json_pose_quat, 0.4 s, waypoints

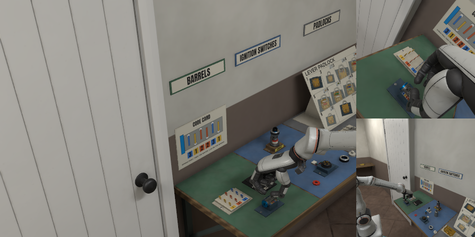R 527 132 57, 0 8 -100, 84 55 5, 2, tips 25 50 155, 26 84 156, 9 62 105, -14 57 94, -31 55 84. Base. Camera -526 939 1144, 79 -36 -49, -45 -89 -8
{"arm": {"position": [0.527, 0.132, 0.057], "rotation": [0.017, -0.475, -0.879, -0.037], "gripper": 0.002, "thumb": [0.025, 0.050, 0.155], "index": [0.026, 0.084, 0.156], "middle": [0.009, 0.062, 0.105], "ring": [-0.014, 0.057, 0.094], "little": [-0.031, 0.055, 0.084]}, "base": [0.000, 0.000, 0.000]}

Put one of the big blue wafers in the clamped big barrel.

{"arm": {"position": [0.584, 0.135, 0.077], "rotation": [-0.027, -0.275, -0.957, -0.084], "gripper": 0.003, "index": [0.025, 0.084, 0.156], "little": [-0.030, 0.055, 0.084]}}
